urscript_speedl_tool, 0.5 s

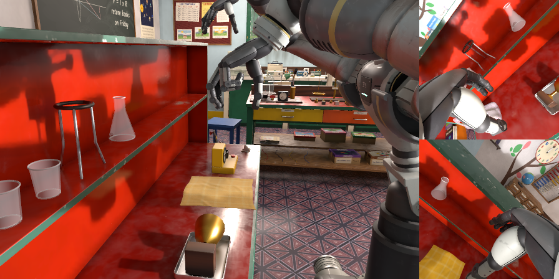R 33 -52 1030, 0 100 0, -99 0 17, 81, tips 13 -10 103, 18 89 104, 3 90 105, -11 90 102, -24 88 86. L 49 95 559, -1 100 -6, 98 0 -17, 52, tips 13 -6 105, 20 -70 106, 5 -72 105, -9 -34 56, -18 -33 50. Camera 1291, 0 28 96, 100 0 0

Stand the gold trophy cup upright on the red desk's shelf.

speedl(in_tool([0.000, 0.000, 0.000, 0.00, 0.00, 0.00]), a=5) # right
rq_move(0) # right
set_thumb([0.000, 0.000, 0.000]) # right
set_index([0.000, 0.000, 0.000]) # right
set_middle([0.000, 0.000, 0.000]) # right
set_ring([0.000, 0.000, 0.000]) # right
set_little([0.000, 0.000, 0.000]) # right
speedl(in_tool([0.079, -0.053, 0.204, 0.00, -0.15, 0.00]), a=5) # left
rq_move(124) # left
set_thumb([0.000, 0.001, 0.000]) # left
set_index([0.000, 0.005, 0.000]) # left
set_middle([0.000, 0.002, 0.000]) # left
set_ring([0.000, 0.000, 0.000]) # left
set_little([0.000, 0.000, 0.000]) # left
